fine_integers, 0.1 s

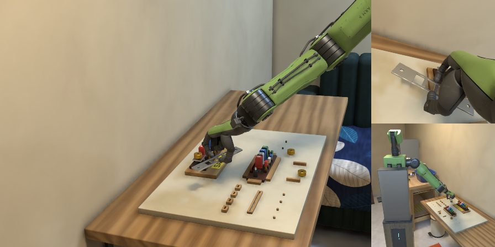R 348 -572 914, 11 -9 -99, -1 -100 9, 13, tips 17 27 107, 17 65 108, 7 45 63, -10 42 56. Base. Camera 1271 290 1491, -64 -69 -34, -72 70 -5
34850,-57232,91416,30493,-116,1753,1315,1724,2698,10699,1731,6534,10846,653,4493,6269,-1030,4235,5611,0,0,0

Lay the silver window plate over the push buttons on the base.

34759,-57294,91436,30504,-115,1755,0,1737,3489,10365,1842,5654,10459,653,4495,6260,-1028,4238,5602,0,0,-459
